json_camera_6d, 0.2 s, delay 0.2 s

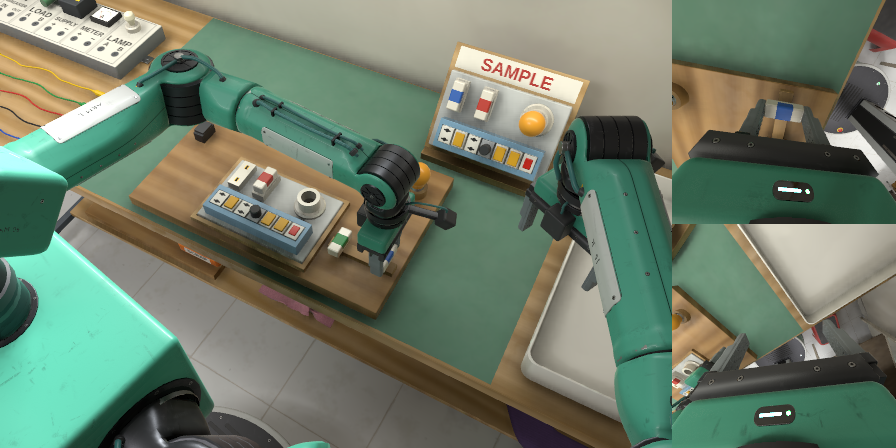R 307 37 850, 4 58 81, 56 66 -50, 110. L 83 52 1036, 5 57 82, -49 73 -48, 53. Camera 942, -4 -58 -81
{"right": {"position": [0.307, 0.037, 0.850], "rotation": [0.829, -0.472, 0.301, 0.559, 0.662, -0.500], "gripper": 0.110}, "left": {"position": [0.083, 0.052, 1.036], "rotation": [0.872, 0.377, -0.313, -0.488, 0.727, -0.482], "gripper": 0.053}}

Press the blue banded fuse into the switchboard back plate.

{"right": {"position": [0.307, 0.037, 0.849], "rotation": [0.829, -0.472, 0.300, 0.559, 0.662, -0.500], "gripper": 0.110}, "left": {"position": [0.052, 0.012, 1.013], "rotation": [0.871, 0.378, -0.312, -0.489, 0.726, -0.483], "gripper": 0.043}}
